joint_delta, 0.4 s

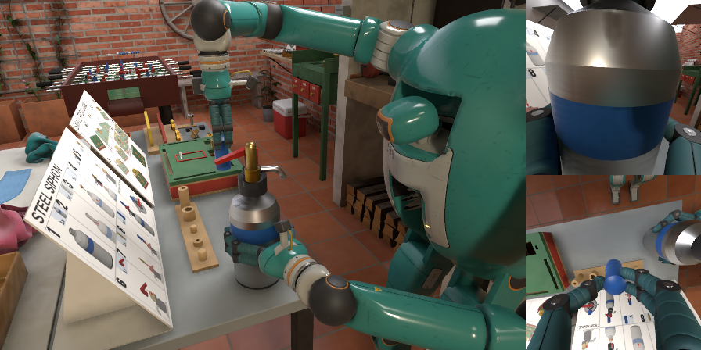R joints 101 58 -75 94 102 -92 -29, 487 -165 243, 1 -1 -100, 5 100 -1, 21, tips 0 -19 145, 12 18 146, -12 21 146. L joints 24 20 -22 93 -75 44 -169, 466 -28 96, 30 -95 0, -95 -30 0, 73, tips 0 45 145, 12 -45 146, -12 -45 146. Torso joints 478. Base. Camera 592 561 501, -23 -87 -43, -96 28 -4

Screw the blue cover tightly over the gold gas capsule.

R572412548425535418088486t500512496i500492497m500490497 L499500499499500500501485t500474496i500525496m500525496 T501
